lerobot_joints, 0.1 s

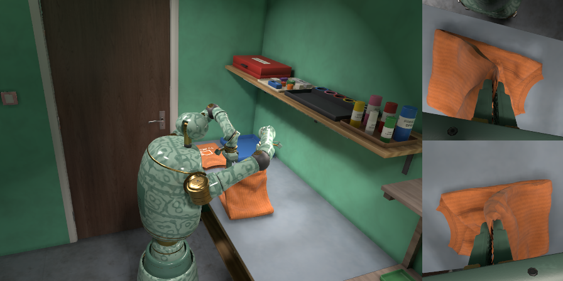R joints 118 -1 -97 60 -106 110 24, 560 40 228, 1 4 -100, 2 -100 -4, 5. L joints 131 22 -97 121 147 -100 126, 356 53 230, 1 5 -100, 0 100 5, 4. Torso joints 251. Base. Camera -307 -1343 1107, 33 85 -42, 94 -35 5
{"right_j1.pos": 118.3, "right_j2.pos": -1.3, "right_j3.pos": -96.8, "right_j4.pos": 59.5, "right_j5.pos": -106.5, "right_j6.pos": 109.7, "right_j7.pos": 23.6, "right_grip.pos": 4, "left_j1.pos": 131.1, "left_j2.pos": 21.5, "left_j3.pos": -96.8, "left_j4.pos": 120.8, "left_j5.pos": 146.7, "left_j6.pos": -99.9, "left_j7.pos": 126.3, "left_grip.pos": 4, "t1.pos": 250.7, "forward.pos": 0.0, "left.pos": 0.0, "turn_left.pos": 0.0}

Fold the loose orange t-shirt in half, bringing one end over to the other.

{"right_j1.pos": 118.3, "right_j2.pos": -1.4, "right_j3.pos": -96.8, "right_j4.pos": 59.3, "right_j5.pos": -106.5, "right_j6.pos": 109.7, "right_j7.pos": 23.6, "right_grip.pos": 5, "left_j1.pos": 131.1, "left_j2.pos": 21.7, "left_j3.pos": -96.8, "left_j4.pos": 121.0, "left_j5.pos": 146.7, "left_j6.pos": -99.9, "left_j7.pos": 126.3, "left_grip.pos": 4, "t1.pos": 250.7, "forward.pos": 0.0, "left.pos": -0.9, "turn_left.pos": 0.0}
